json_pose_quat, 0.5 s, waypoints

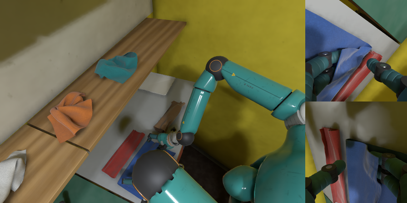R 537 -115 852, 70 4 -71, -71 -2 -70, 32, tips 0 -24 145, 12 25 146, -12 26 147. L 527 96 857, 72 6 -69, 56 53 63, 30, tips 0 24 145, 12 -23 146, -12 -23 146. Base. Camera 236 279 1659, 40 -58 -71, -86 -50 -7
{"right": {"position": [0.537, -0.115, 0.852], "rotation": [0.279, -0.664, 0.644, -0.258], "gripper": 0.032, "thumb": [0.000, -0.024, 0.145], "index": [0.012, 0.025, 0.146], "middle": [-0.012, 0.026, 0.147]}, "left": {"position": [0.527, 0.096, 0.857], "rotation": [0.328, 0.434, 0.812, 0.214], "gripper": 0.030, "thumb": [0.000, 0.024, 0.145], "index": [0.012, -0.023, 0.146], "middle": [-0.012, -0.023, 0.146]}, "base": [0.000, 0.000, 0.000]}

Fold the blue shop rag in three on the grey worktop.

{"right": {"position": [0.503, -0.115, 0.860], "rotation": [0.213, -0.689, 0.665, -0.196], "gripper": 0.031, "thumb": [0.000, -0.025, 0.145], "index": [0.012, 0.024, 0.147], "middle": [-0.012, 0.024, 0.147]}, "left": {"position": [0.494, 0.095, 0.866], "rotation": [0.304, 0.354, 0.870, 0.159], "gripper": 0.031, "middle": [-0.012, -0.024, 0.147]}}
